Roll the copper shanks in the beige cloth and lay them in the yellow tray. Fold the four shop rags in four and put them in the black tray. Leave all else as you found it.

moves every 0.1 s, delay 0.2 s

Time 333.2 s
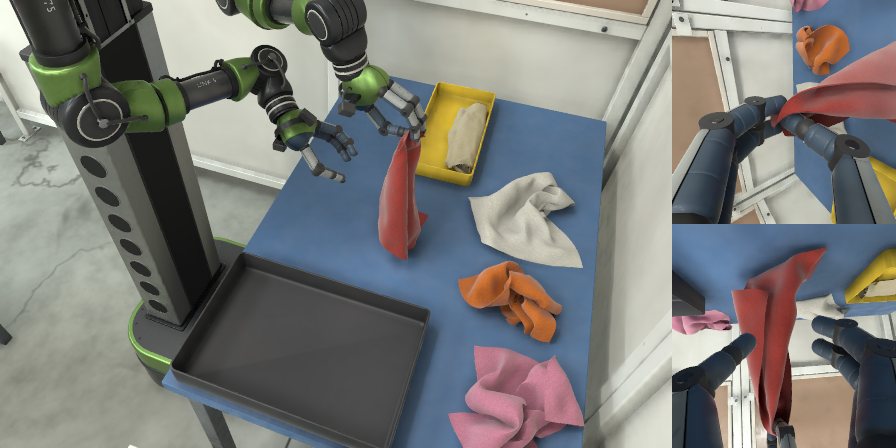C549 R504680447576562479526500597050t500466646i512533647m488533646e404624419 L534648432574553458457585531000t500504642i512495645m488494645e452624519

hold
hold
hold
hold
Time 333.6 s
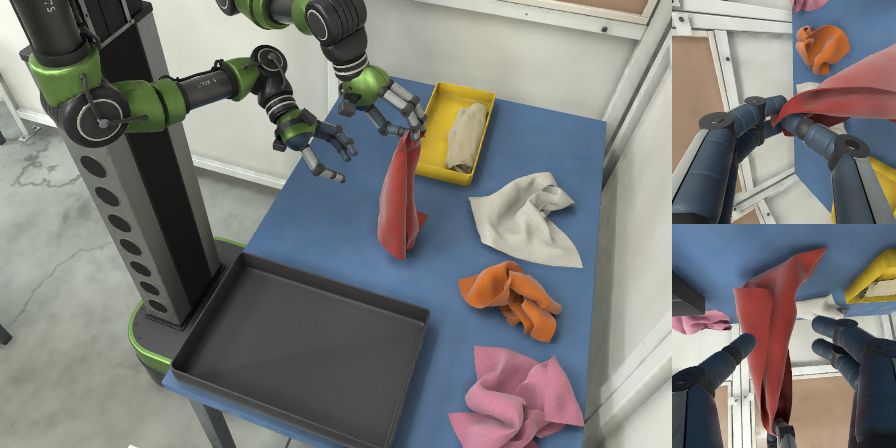C549 R504680447576562479526500597050t500466646i512533647m488533646e404624419 L534648432574553458457585531000t500504642i512495645m488494645e452624519

hold
hold
hold
hold
hold
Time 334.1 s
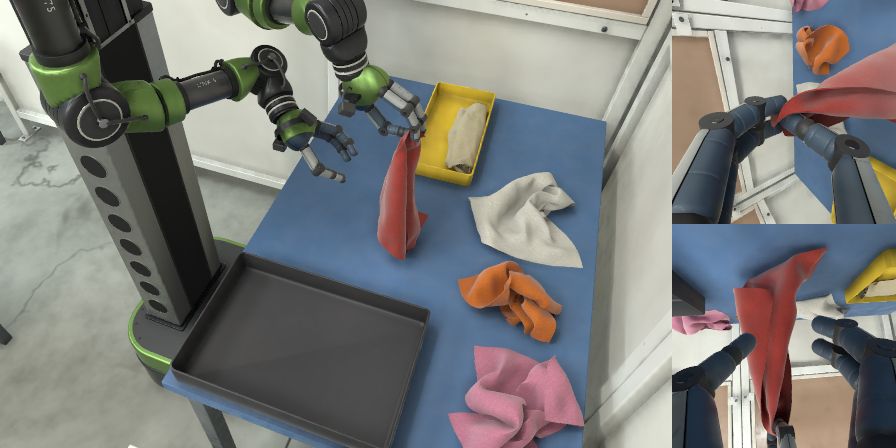C549 R504680447576562479526500597050t500466646i512533647m488533646e404624419 L534648432574553458457585531000t500504642i512495645m488494645e452624519

hold
hold
hold
hold
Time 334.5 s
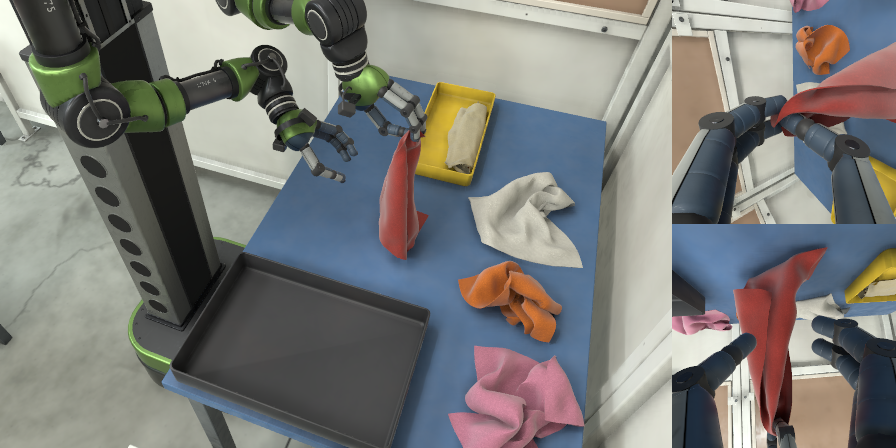C549 R504680447576562479526500597050t500466646i512533647m488533646e404624419 L534648432574553458457585531000t500504642i512495645m488494645e452624519

hold
hold
R499500500t500503500i500497500m500498500 L499499500500498500500
R500501499500501499500i500498500 L499499499500495500500
R500503497499502499500t500510498i500492499m500492499 L498499499500492500500
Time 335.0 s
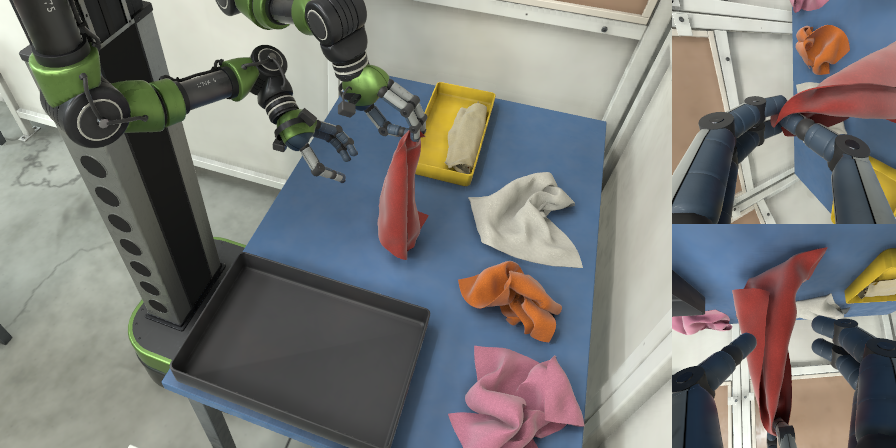C549 R504680447576562479526500597050t500466646i512533647m488533646e404624419 L534648432574553459457585531000t500504642i512495645m488494645e452624519

R501504496499502498500t500502500i500498500m500499500 L498499499500490500500
R501505495499503498500t500509498i500492499m500493499 L498499499500488500500
R501506495499502497500t500498501i500500501m500500501 L499498498500487500500
R501506495499503497500i500501500 L498498498500487500500
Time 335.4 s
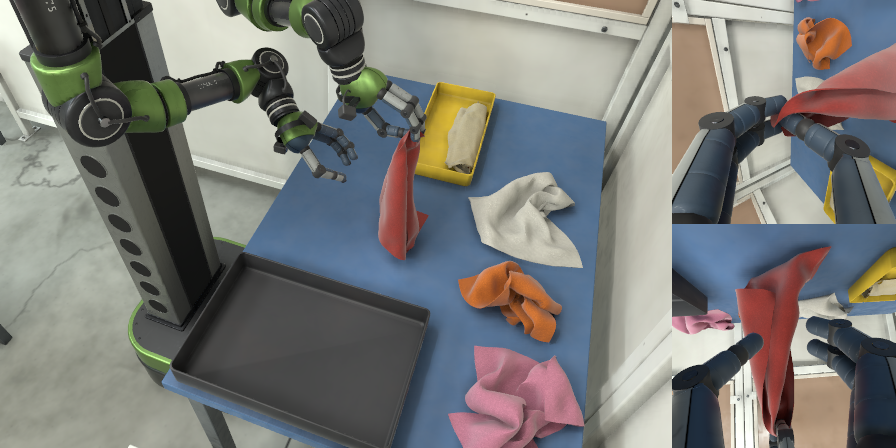C549 R504681446577560478528500596039t500472645i512528646m488529646e405624420 L534648432577553465454585527000t500504642i512494645m488494645e453623517

R501506495t500496501 L498499499500487500500
R501506495499503498500 L498499499500487500500
R501506495499502498500 L499499499500487500500
R501506495499503498500 L499499499500487500500
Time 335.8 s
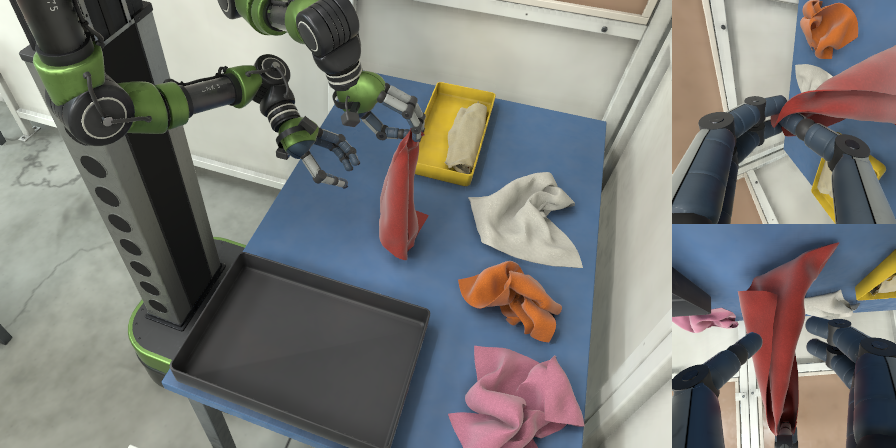C549 R505683444578558475531500595040t500471645i512528646m488528647e406624420 L534648431582553477451585520000t500504642i512494645m488494645e455623514

R501506495499503497500 L499498498499487500500
R501506495 L498498498499487500500
R501506495499502497500 L498499499500487500500
R501505495500502498500 L499498499500487500500
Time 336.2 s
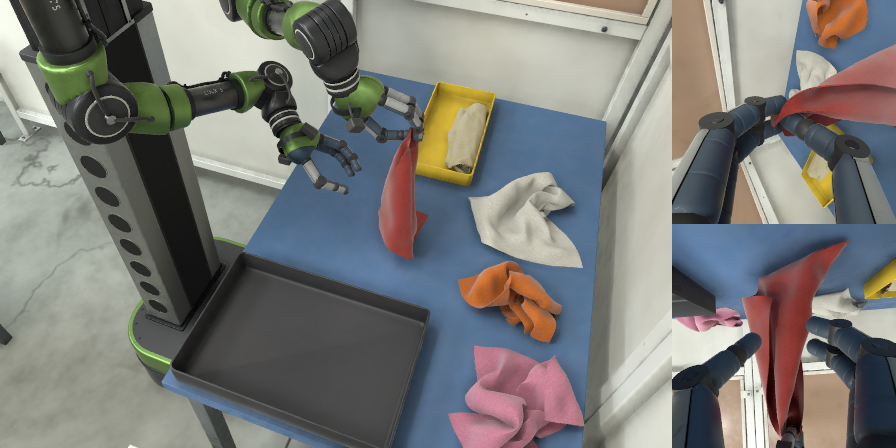C549 R506685442578556472534501594041t500471645i512528646m488528647e407624421 L534648431584553489448585512000t500504642i512494645m488494645e456622510

R501505495500503497500 L499499499500487500500
R501506495499503498500 L499498498500487500500
R501506496499502498500 L499499499500487500500
R501506496499502498500 L499499499500487500500
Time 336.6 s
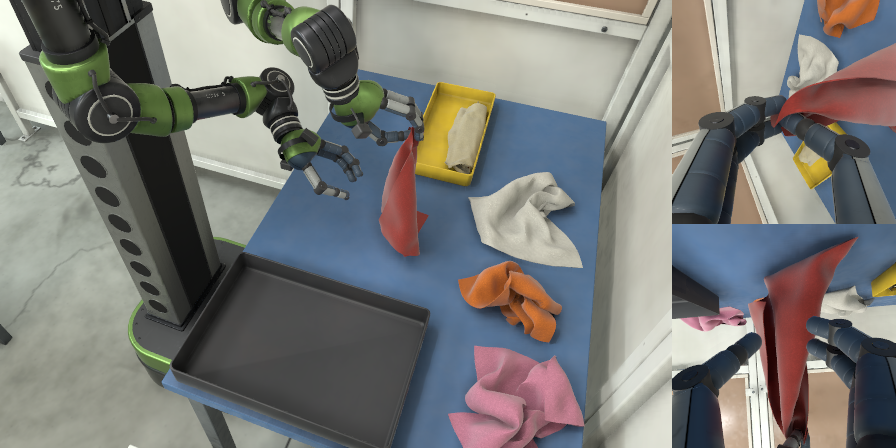C549 R506687440579553469536500593041t500471645i512528646m488528647e408624422 L534647431585553501447585504000t500504642i512494645m488494645e458621505

R501505496499502497500 L499499499500488500500
R501505496 L499499499500489500500
R500503497500502498500 L499498499500492500500
R499502498 L499499500500495500500
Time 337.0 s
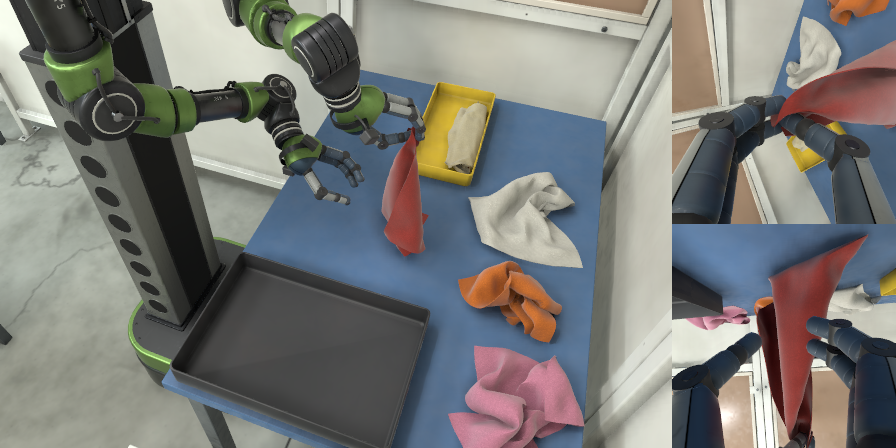C549 R507689439580551467538500592041t500471645i512528646m488528647e409624423 L534647431584553514447585497000t500504642i512494645m488494645e460620501

hold
R499500500
hold
hold
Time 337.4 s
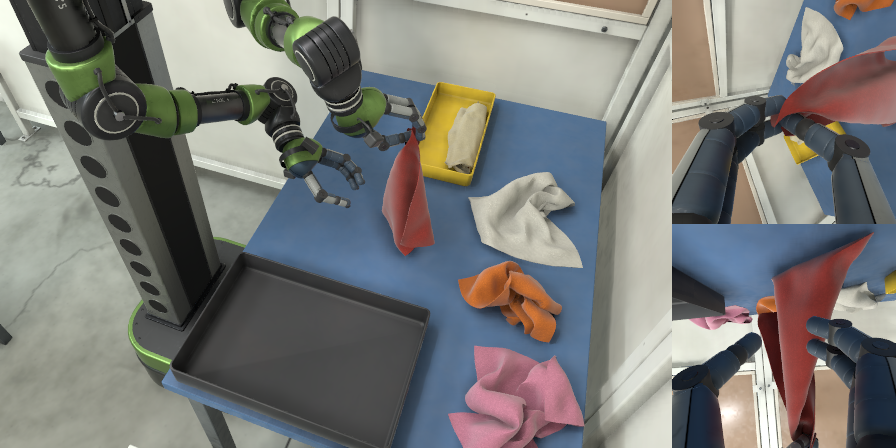C549 R507690438580550466540499592041t500471645i512528646m488528647e410624424 L534647430583553518447585494000t500504642i512494645m488494645e461619498

hold
hold
hold
hold
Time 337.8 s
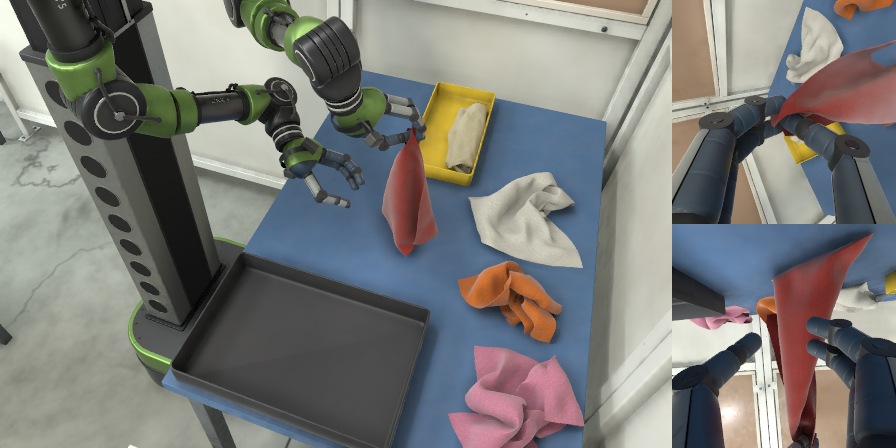C549 R507690438580550466540499592041t500471645i512528646m488528647e410624424 L534647430583553518447585494000t500504642i512494645m488494645e461619498

hold
hold
hold
hold
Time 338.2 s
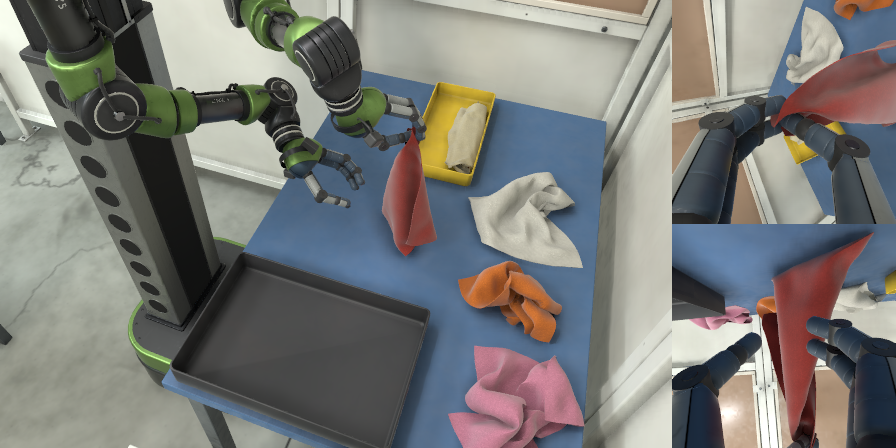C549 R507690438580550466540499592041t500471645i512528646m488528647e410624424 L534647430583553518447585494000t500504642i512494645m488494645e461619498

hold
hold
hold
hold
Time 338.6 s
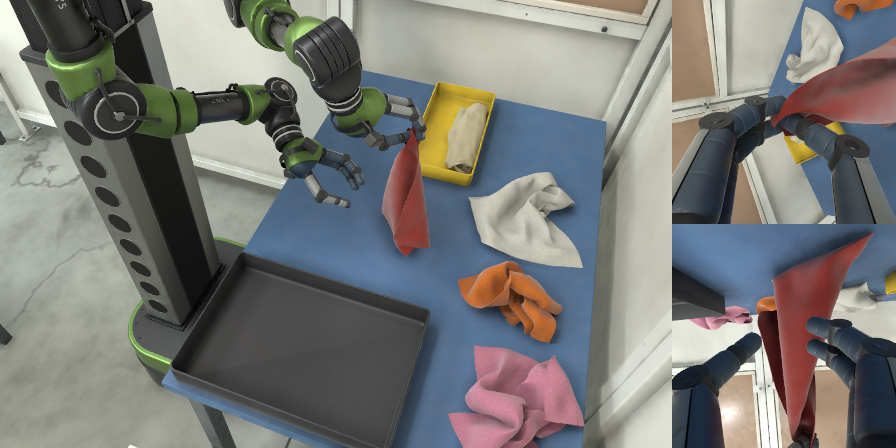C549 R507690438580550466540499592041t500471645i512528646m488528647e410624424 L534647430583553518447585494000t500504642i512494645m488494645e461619498

hold
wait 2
R502501497499500499500t500503500i500497500m500496499
R505502493498500497500t500505500i500495500m500494499
R508504488497499495500t500505500m500494500
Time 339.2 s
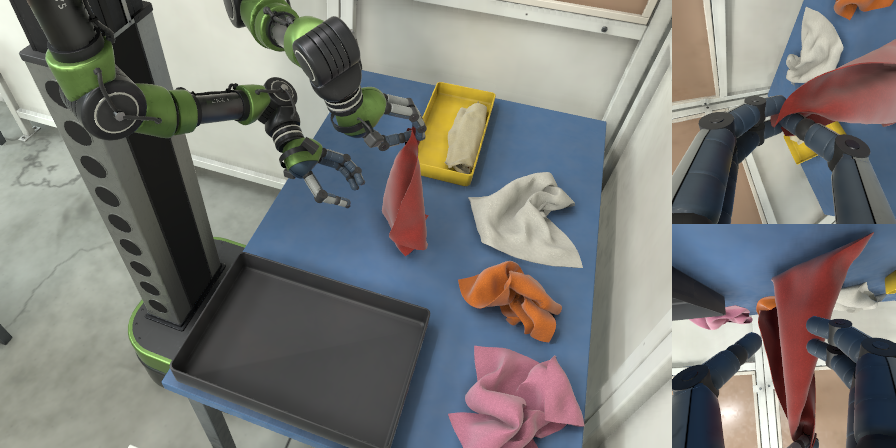C549 R507690438580550466540499592041t500471645i512528646m488528647e410624424 L534647430583553518447585494000t500504642i512494645m488494645e461619498

R511506484497499493500t500505500i500496500m500495500
R513507481496498492500t500501500i500500501m500501500
R514507479496498491500t500506498i500496499m500496499
R514507479496498491500t500502500i500497500m500498500
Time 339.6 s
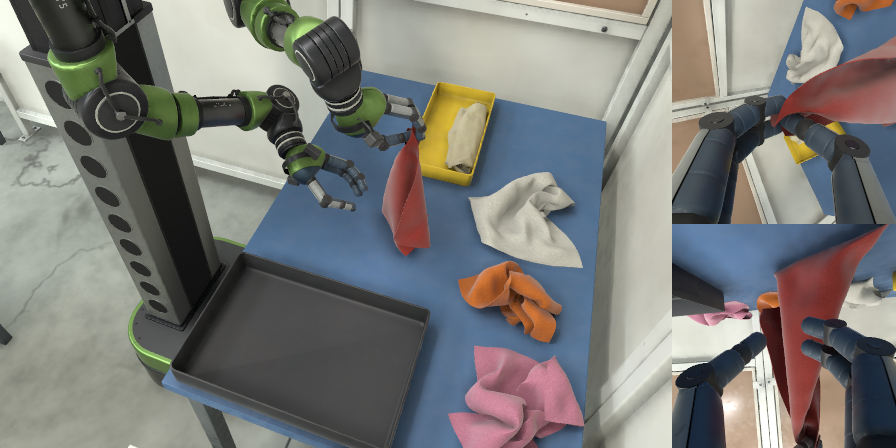C549 R509691434582545465539500592030t500476645i512524646m488522647e411624424 L534647430583553518447585494000t500504642i512494645m488494645e461619498

R515507480496499491500t500504499i500496499m500496499
R515507481496499491500t500508497i500493498m500493498
R516507482497499492500t500501500i500499500m500499500
R518507484498499494500t500497502i500501501m500502501
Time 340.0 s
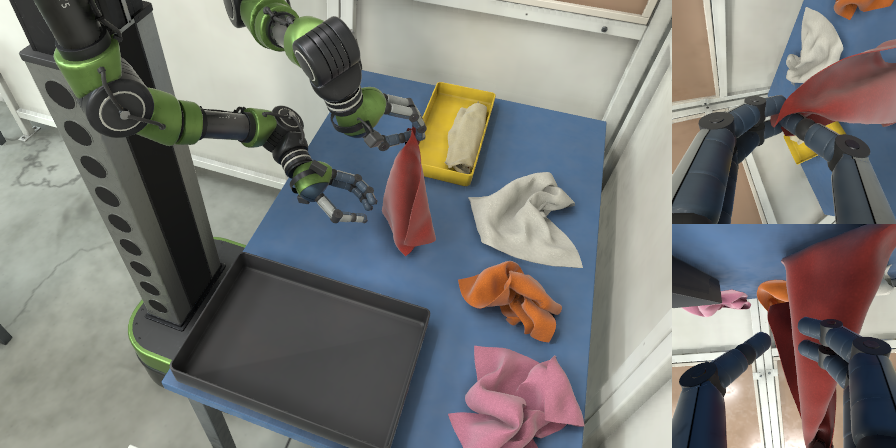C549 R515693427587536465537500593023t500480645i512521646m488520646e413623426 L534647430583553518447585494000t500504642i512494645m488494645e461619498

R519508486
R521508488t500497501
R522508490i500501500
R519506492
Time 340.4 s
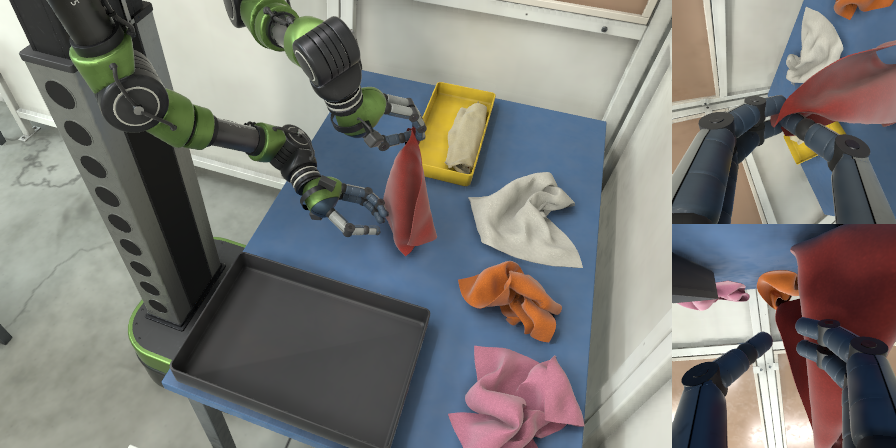C549 R521696422589528465536500593022t500480645i512519646m488519646e420623428 L534647430583553518447585494000t500504642i512494645m488494645e461619498

R515504494
R509502497
R504501499
hold
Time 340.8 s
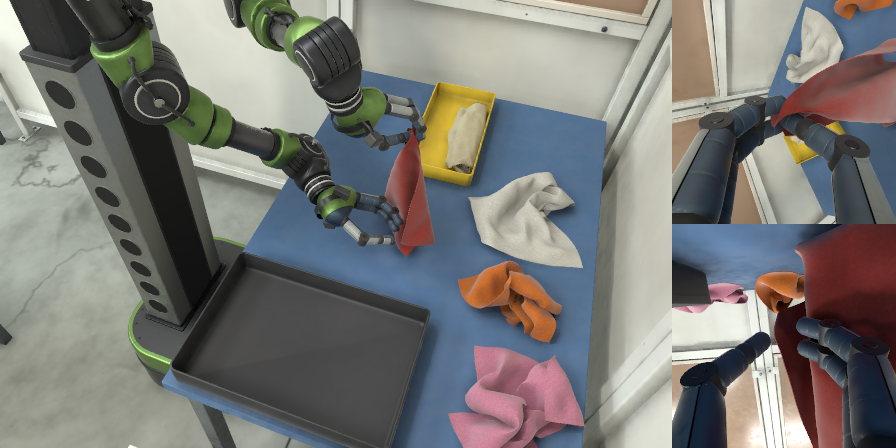C549 R527698419590527465536500593024t500479645i512520646m488520646e428621431 L534647430583553518447585494000t500504642i512494645m488494645e461619498

hold
hold
hold
hold
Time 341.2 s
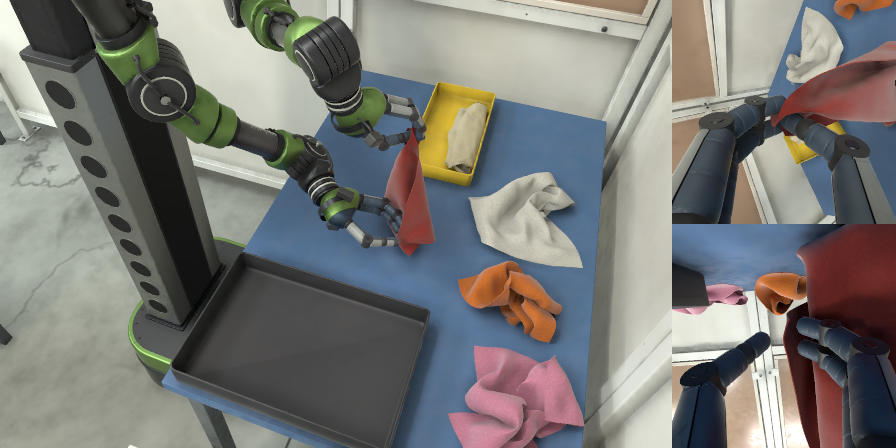C549 R528699418589528465536500593024t500479645i512520646m488520646e430620431 L534647430583553518447585494000t500504642i512494645m488494645e461619498

hold
hold
hold
hold
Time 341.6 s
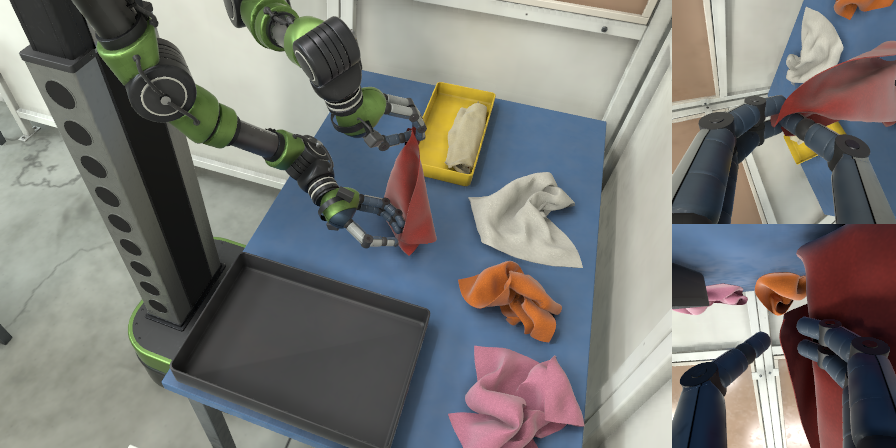C549 R528699418589528465536500593024t500479645i512520646m488520646e430620431 L534647430583553518447585494000t500504642i512494645m488494645e461619498

hold
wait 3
R500499500500498500500
R500499500500496500500
R501499499500492500500
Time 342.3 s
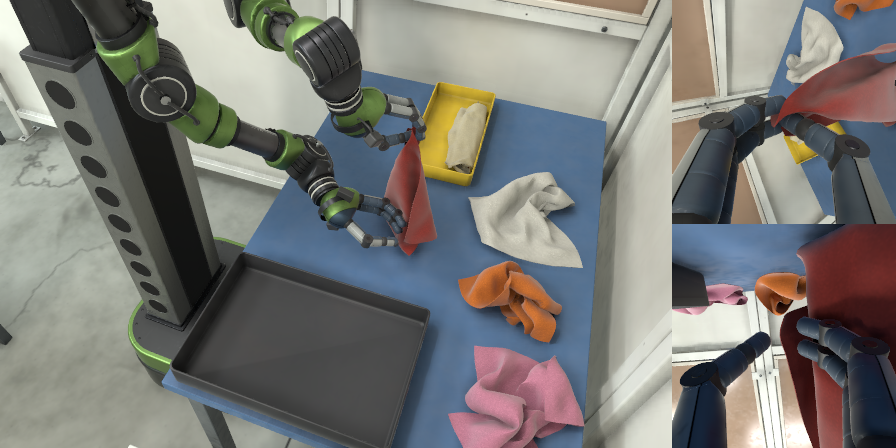C549 R528699418589528465536500593024t500479645i512520646m488520646e430620431 L534647430583553518447585494000t500504642i512494645m488494645e461619498

R501500498500489500500
R501499498500487499500
R501499498500487499500
R502499498500487499500
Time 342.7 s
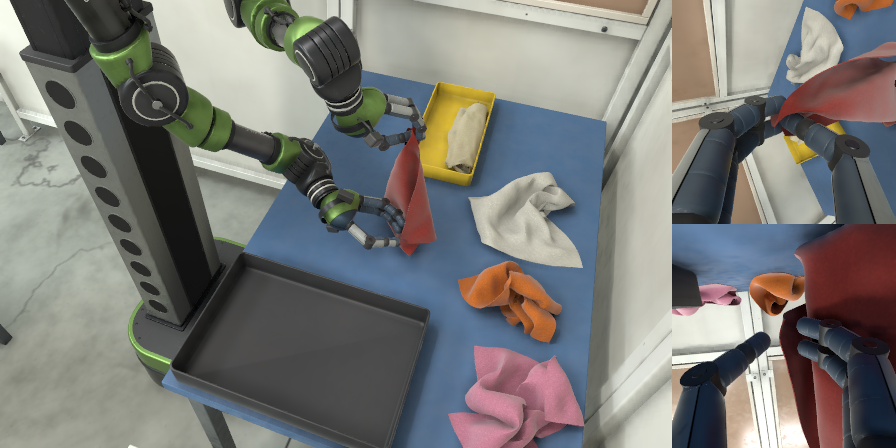C549 R529699418592528471530500595024t500479645i512520646m488520646e427621429 L534647430583553518447585494000t500504642i512494645m488494645e461619498

R502500498500487500500
R502500498500487500500
R502499498500486500500
R502499498500486500500
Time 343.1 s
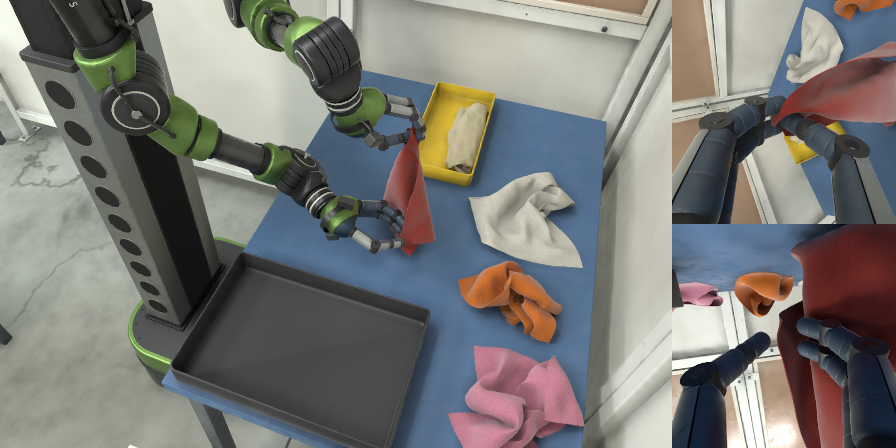C549 R530699417595527485515500599024t500479645i512520646m488520646e421623426 L534647430583553518447585494000t500504642i512494645m488494645e461619498

R502499498500487500500
R502499499500489500500
R501499499500491500500
L499499501
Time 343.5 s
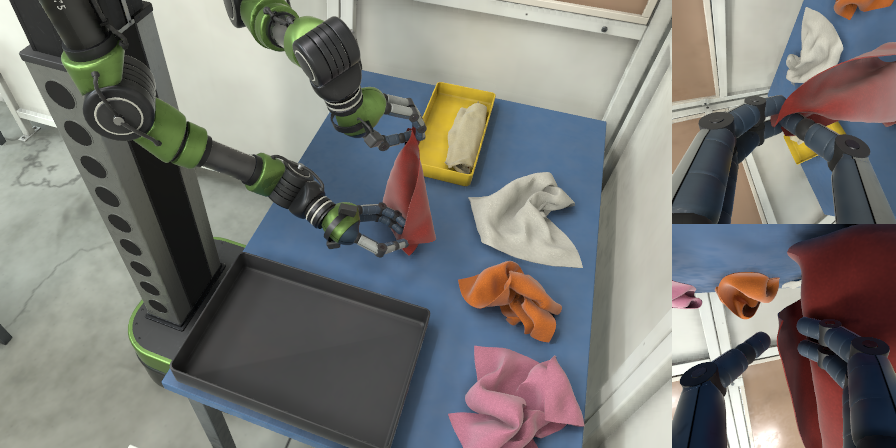C549 R531699417596528500500500600024t500479645i512520646m488520646e416623424 L534647430583553518447585494000t500504642i512494645m488494645e461619498

hold
hold
hold
hold
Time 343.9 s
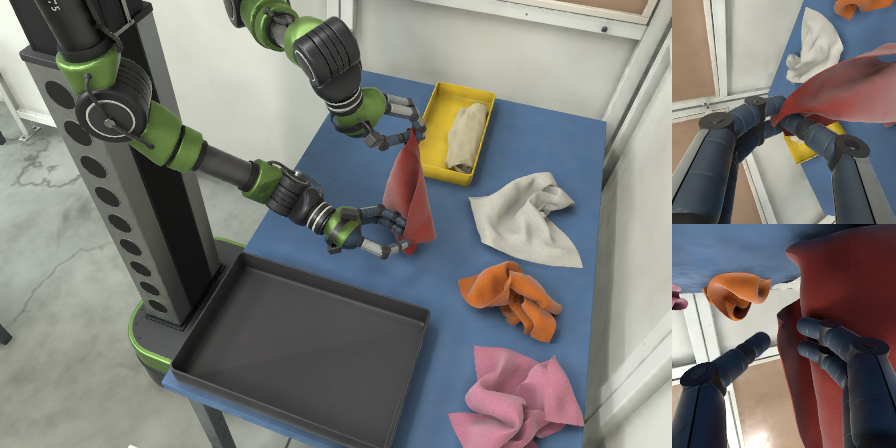C549 R532699417596528508492500600024t500479645i512520646m488520646e415623423 L534647430583553518447585494000t500504642i512494645m488494645e461619498

R501500501500499499500t500502500i500499500m500499500
R503501500500498499500t500506498i500496499m500496499
R506502499500496498500t500502500i500499500m500499500
R508503499499495498500t500505498i500496499m500496499
R509504499499494498500t500498501i500500501m500500501
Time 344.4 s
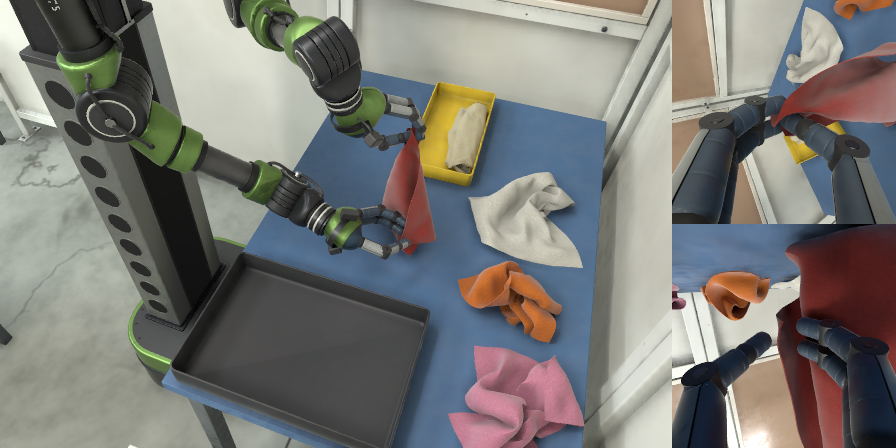C549 R532699417596527508491500600021t500481645i512519646m488519646e415623423 L534647430583553518447585494000t500504642i512494645m488494645e461619498

R509505499500494498500
R508503499500495498500
R505503499500496499500m500501500
hold
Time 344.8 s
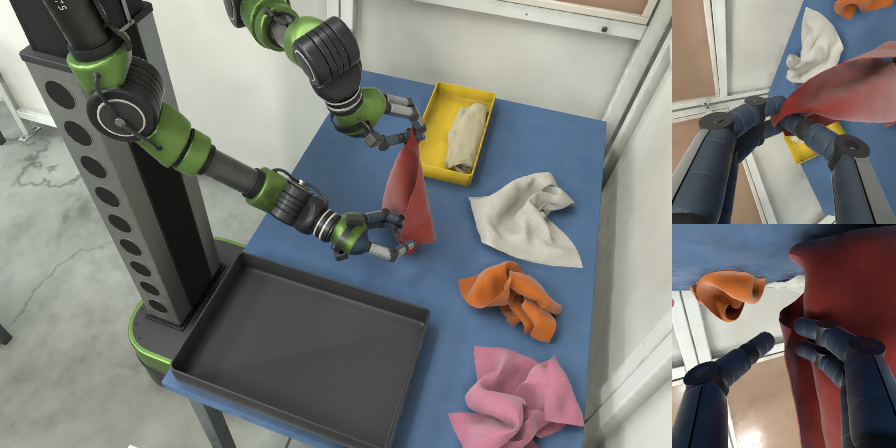C549 R535700416596525514485501599019t500482645i512518647m488517647e420623423 L534647430583553518447585494000t500504642i512494645m488494645e461619498

hold
hold
hold
hold
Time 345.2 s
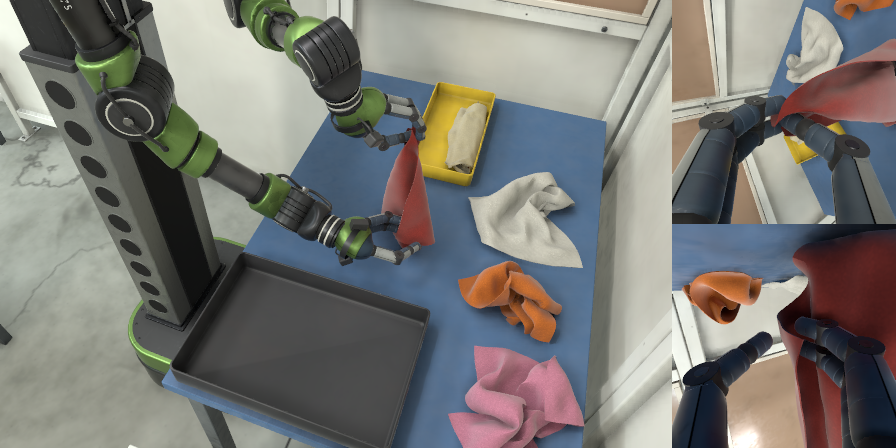C549 R537701416595524517482501598020t500481645i512518647m488518647e423622422 L534647430583553518447585494000t500504642i512494645m488494645e461619498

hold
hold
hold
hold
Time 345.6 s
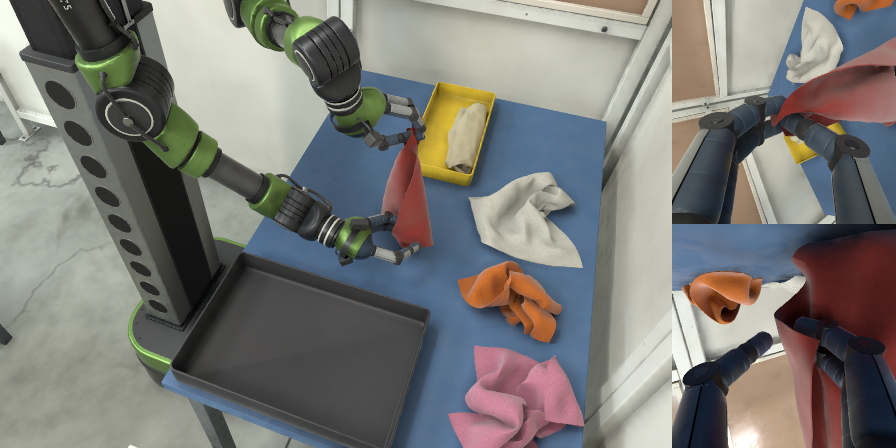C549 R536701416595524518482501598020t500481645i512518647m488518647e423622422 L534647430583553518447585494000t500504642i512494645m488494645e461619498

hold
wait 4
R495498501
R490497502
R485496502
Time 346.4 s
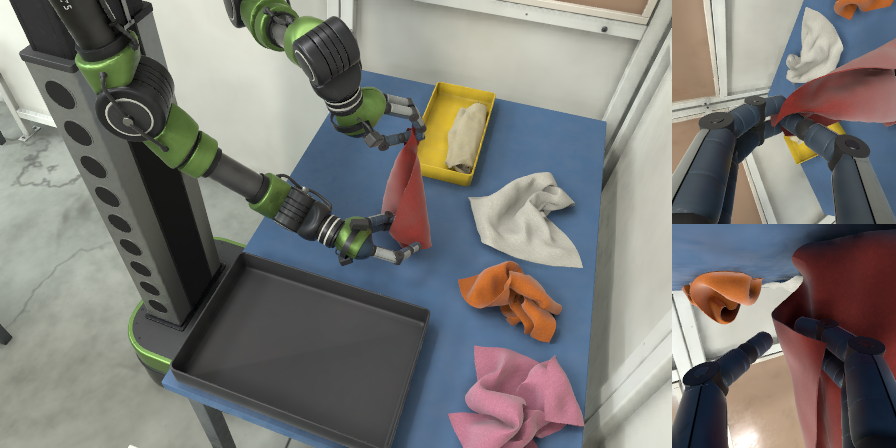C549 R537701416595524517482501598020t500481645i512518647m488518647e423622422 L534647430583553518447585494000t500504642i512494645m488494645e461619498

R484496502
R488497502
hold
R497499501
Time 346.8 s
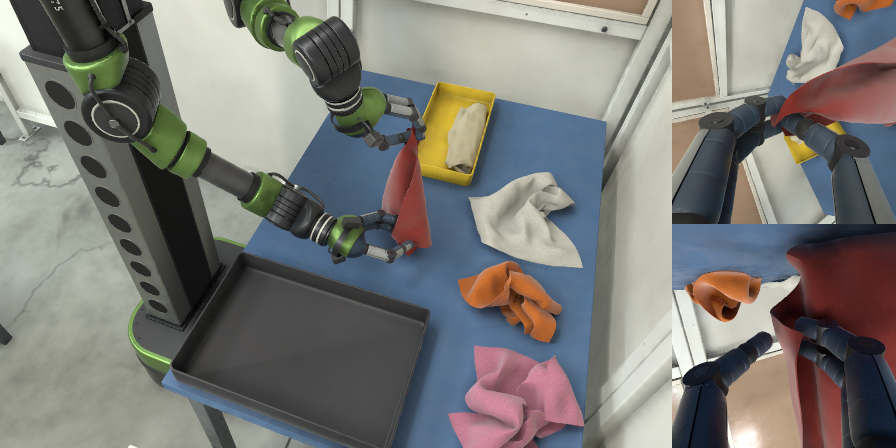C549 R532700416595524517482501598020t500481645i512518647m488518647e418623422 L534647430583553518447585494000t500504642i512494645m488494645e461619498

hold
hold
hold
hold
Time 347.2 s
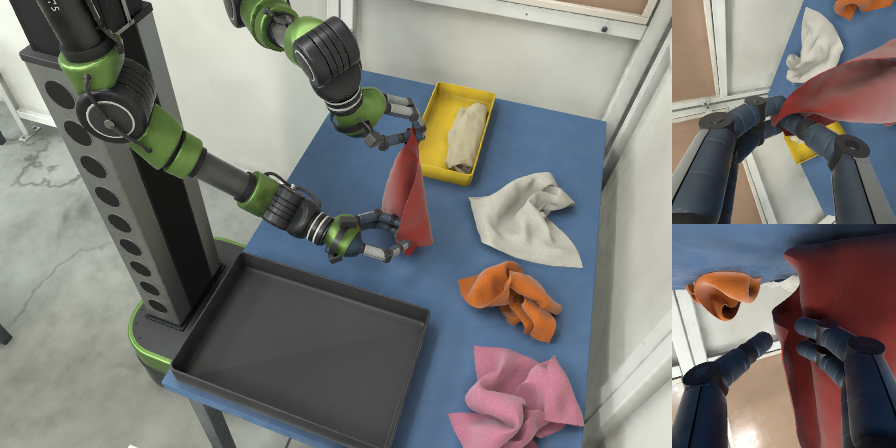C549 R531700417595524517482501598020t500481645i512518647m488518647e416623422 L534647430583553518447585494000t500504642i512494645m488494645e461619498

hold
hold
hold
hold
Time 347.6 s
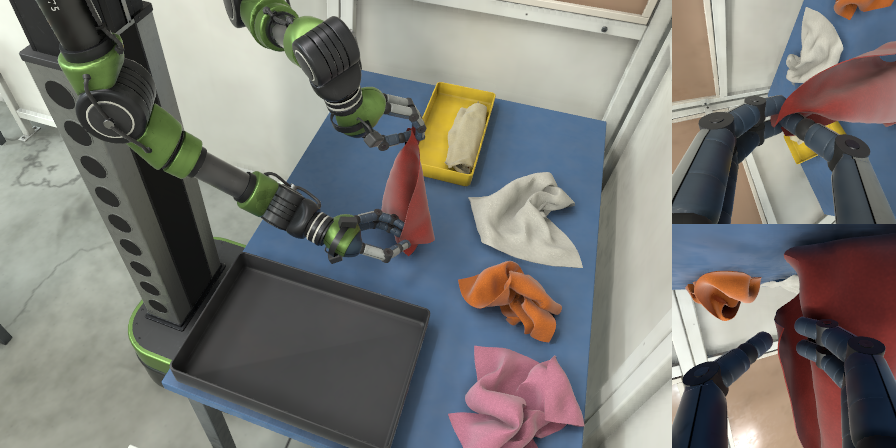C549 R531700417595524517482501598020t500481645i512518647m488518647e416623422 L534647430583553518447585494000t500504642i512494645m488494645e461619498

hold
hold
hold
hold
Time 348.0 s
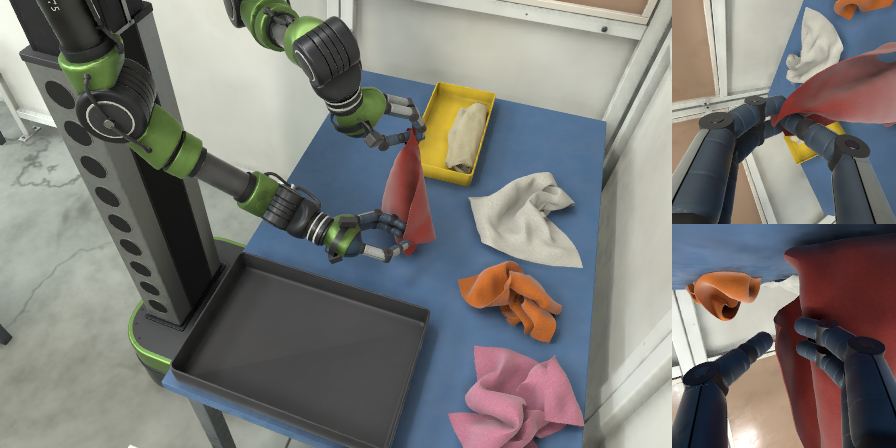C549 R531700416595524517482501598020t500481645i512518647m488518647e416623422 L534647430583553518447585494000t500504642i512494645m488494645e461619498

hold
hold
hold
hold
hold
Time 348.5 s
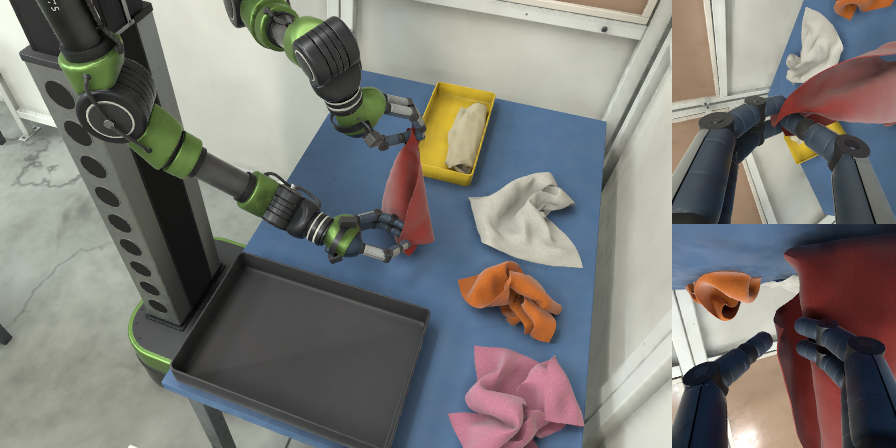C549 R531700417595524517482501598020t500481645i512518647m488518647e416623422 L534647430583553518447585494000t500504642i512494645m488494645e461619498

hold
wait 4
R503500500t500503500i500496500m500497500
R506501500t500505500i500494500m500495500
R508502500i500494500m500495500
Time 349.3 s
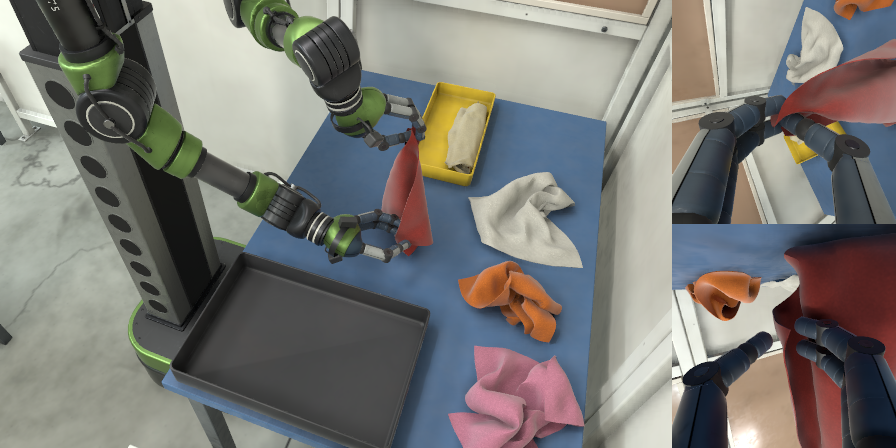C549 R531700417595524517482501598020t500481645i512518647m488518647e416623422 L534647430583553518447585494000t500504642i512494645m488494645e461619498

R508503500t500505500i500494500m500495500
R506502500t500505500i500494500m500495500
R503500500t500505500i500494500m500495500
Rt500505500i500494499m500495500
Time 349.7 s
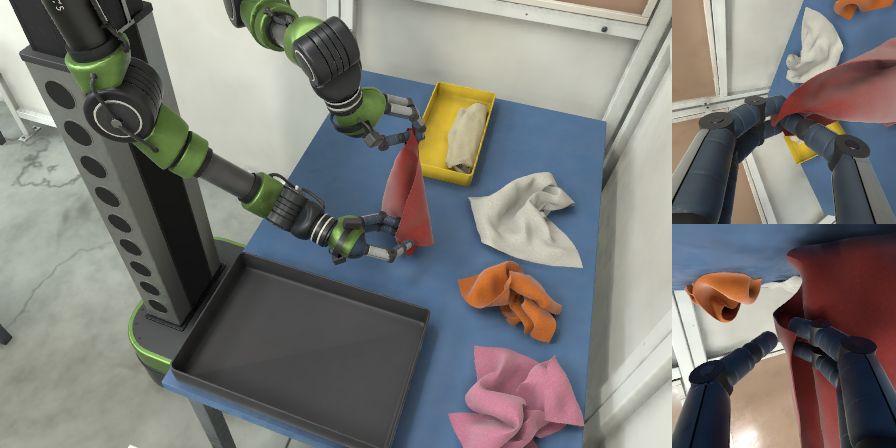C549 R534701416595524518482501598010t500486645i512512647m488513647e419623422 L534647430583553518447585494000t500504642i512494645m488494645e461619498

Rt500505500i500494499m500495500
Rt500505500i500494500m500495500
Rt500506500m500494500
Rt500507499i500495499m500493499
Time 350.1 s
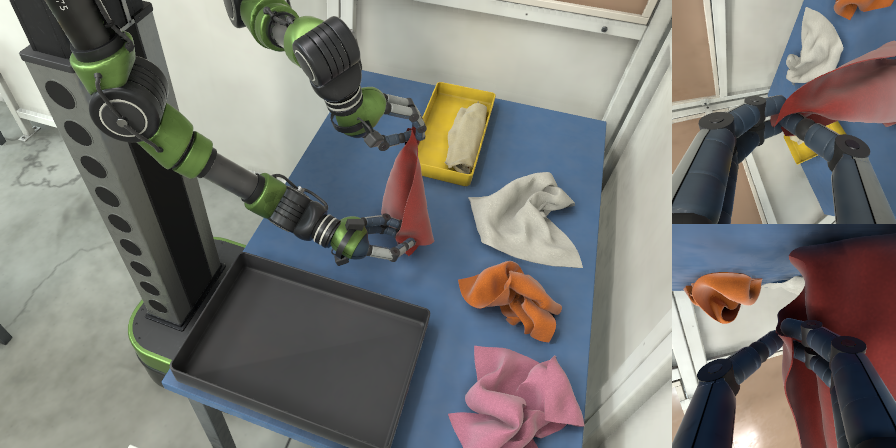C549 R535701416595524517482501598000t500491646i512506647m488508647e421623422 L534647430583553518447585494000t500504642i512494645m488494645e461619498

Rt500506497i500494497m500495498
Rt500516492i500486494m500488494
Rt500523487i500480490m500482491
Rt500525485i500479489m500480490
hold
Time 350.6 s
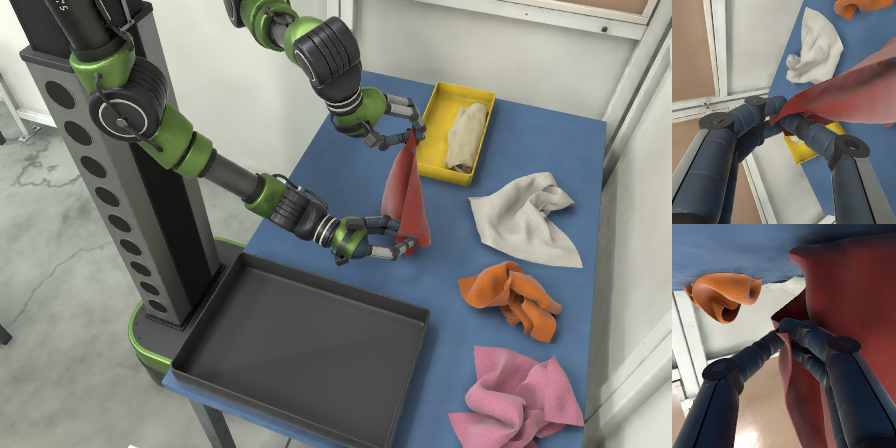C549 R535701416595524517482501598000t500493647i512504648m488505648e421623422 L534647430583553518447585494000t500504642i512494645m488494645e461619498

hold
Rt500524486
hold
R500499500
R500497499500500502500 L500498502
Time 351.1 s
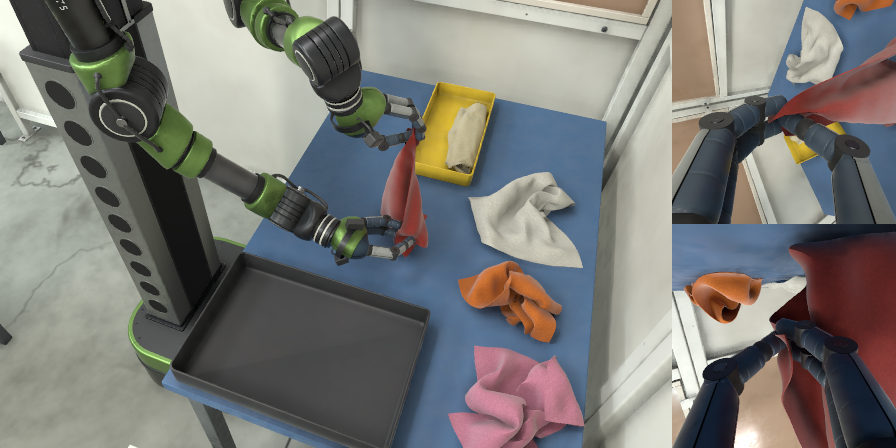C549 R535701416595524517482501598000t500494646i512502647m488505647e421623422 L534647430583553518447585494000t500504642i512494645m488494645e461619498

R500494496499499504500 L502497504500501500500
R499490494499499507500 L504495506500503500500
R498487492498499508500 L504494507500504500500
R499484492498499510500 L505493508500505500500
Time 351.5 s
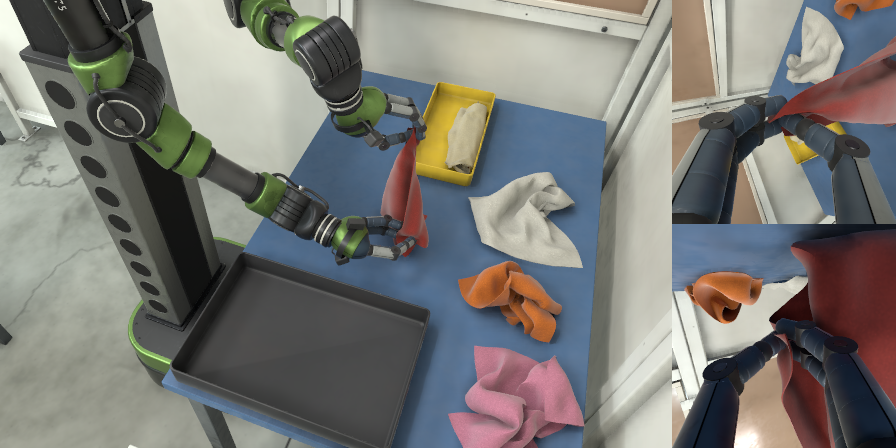C549 R535700416595526518482501598000t500494646i512501647m488505647e419623422 L534647431583553518447585494000t500504642i512494645m488494645e461619498

R499483492498498510500 L505493509500504500500
R499482493498498510500 L506493509500504500500
R500481493498498510500 L506493508500504500500
R500481493497498510500 L506493508500505500500
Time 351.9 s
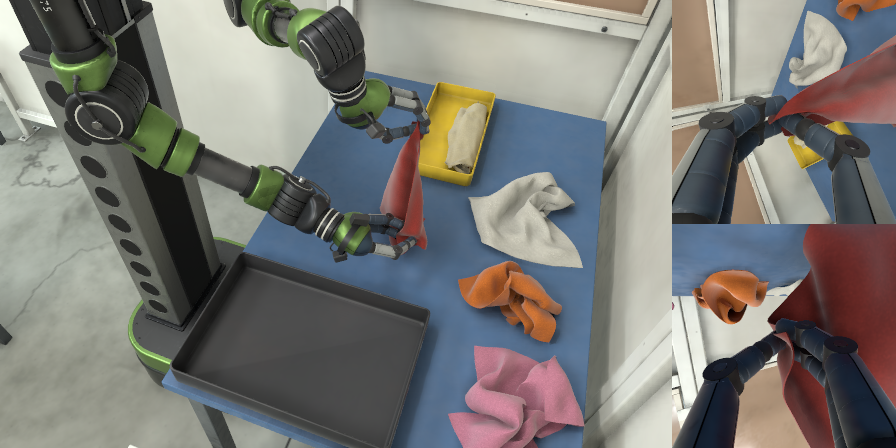C549 R534696413591536518480500598000t500494646i512501647m488505647e411624422 L536645433583553514447584497000t500504642i512494645m488494645e461620500

R500481493497498510500 L506494508500505500500
R500482493497499510500 L506494508500505501500
R500481494498498510500 L506494508500504501500
R500481495498498511500 L506494508500504500500
